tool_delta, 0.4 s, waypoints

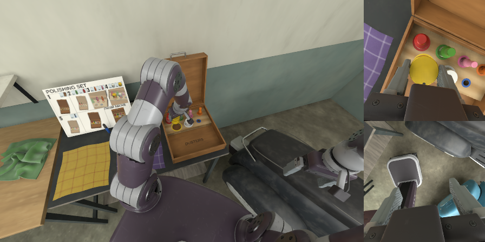R 403 499 138, 0 100 0, 93 0 -36, 94. L -38 669 524, -20 93 31, 86 2 52, 53. Base. Head 21 54. Camera 802, 0 81 59, 100 0 0

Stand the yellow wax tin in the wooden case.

R500500500 L479505535502501492490 B500499499 E499500
